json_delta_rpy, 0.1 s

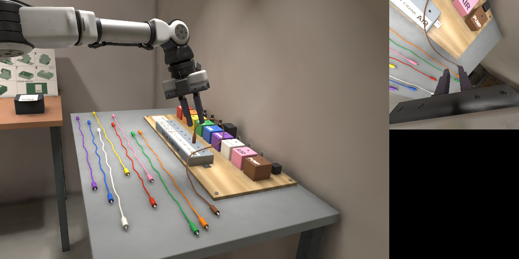R 874 -50 199, 31 -14 -94, 93 -18 33, 21. Base. Camera 839 -816 443, 4 94 -33, 100 -2 6

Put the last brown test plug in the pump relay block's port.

{"arm": {"position": {"x": 5.8, "y": -12.2, "z": -3.9}, "rotation": {"roll": -2.9, "pitch": 1.2, "yaw": 2.5}}}
